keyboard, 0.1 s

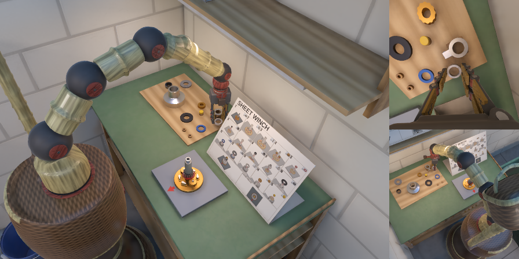R 115 1059 1086, 0 100 0, 99 0 16, 39. Base. Camera 1104, 0 72 69, 100 0 0

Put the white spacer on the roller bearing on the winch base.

> a4 r21 s4 x8
